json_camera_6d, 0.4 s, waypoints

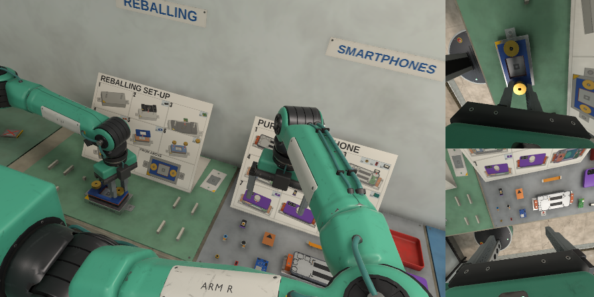R 120 119 744, -11 78 61, 94 28 -19, 110. L -309 124 973, -11 78 62, 64 -42 64, 26. Base. Camera 793, 11 -78 -61
{"right": {"position": [0.120, 0.119, 0.744], "rotation": [0.324, -0.555, 0.766, 0.940, 0.284, -0.191], "gripper": 0.110}, "left": {"position": [-0.309, 0.124, 0.973], "rotation": [-0.760, -0.467, 0.453, 0.641, -0.418, 0.644], "gripper": 0.026}, "base": [0.000, 0.000, 0.000]}

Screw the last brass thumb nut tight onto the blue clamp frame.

{"right": {"position": [0.120, 0.119, 0.744], "rotation": [0.324, -0.556, 0.765, 0.940, 0.283, -0.192], "gripper": 0.110}, "left": {"position": [-0.309, 0.127, 0.976], "rotation": [-0.757, -0.473, 0.450, 0.642, -0.415, 0.644], "gripper": 0.016}, "base": [0.000, 0.000, 0.000]}
